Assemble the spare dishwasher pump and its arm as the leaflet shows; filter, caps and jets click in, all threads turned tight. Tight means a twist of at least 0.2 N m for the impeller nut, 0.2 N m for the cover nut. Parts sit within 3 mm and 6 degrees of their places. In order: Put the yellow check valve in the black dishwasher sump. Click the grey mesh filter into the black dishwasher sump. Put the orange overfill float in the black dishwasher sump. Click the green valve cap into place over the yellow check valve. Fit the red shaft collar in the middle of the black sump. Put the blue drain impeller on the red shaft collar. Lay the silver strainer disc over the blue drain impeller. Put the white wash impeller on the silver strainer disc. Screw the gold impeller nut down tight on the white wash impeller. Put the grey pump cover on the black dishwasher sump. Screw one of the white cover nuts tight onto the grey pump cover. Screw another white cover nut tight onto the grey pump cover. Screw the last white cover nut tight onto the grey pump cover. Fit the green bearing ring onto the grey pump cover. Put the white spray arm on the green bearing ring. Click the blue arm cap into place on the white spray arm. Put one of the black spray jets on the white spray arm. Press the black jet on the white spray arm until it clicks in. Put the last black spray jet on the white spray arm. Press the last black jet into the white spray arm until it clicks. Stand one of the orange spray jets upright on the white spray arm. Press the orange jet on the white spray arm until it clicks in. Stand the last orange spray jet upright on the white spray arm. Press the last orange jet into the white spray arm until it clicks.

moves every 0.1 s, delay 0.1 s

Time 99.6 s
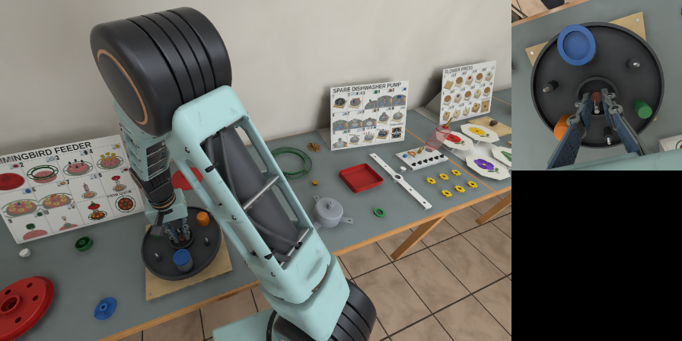C545 R444656336500600500405500469019e482516300

hold
hold
R500500500500500500511
hold
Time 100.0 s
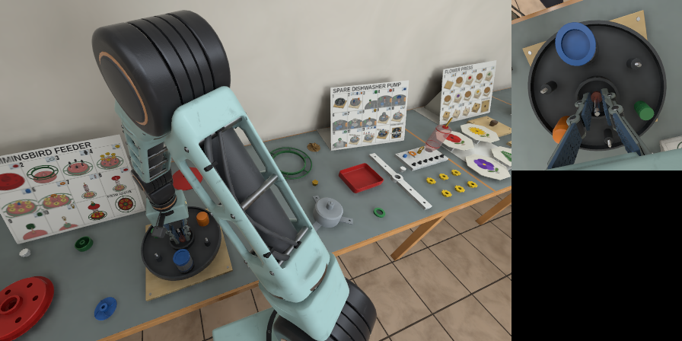C545 R444657336500600500405500469019e482517300

hold
R500500500
R500496500
R500487500
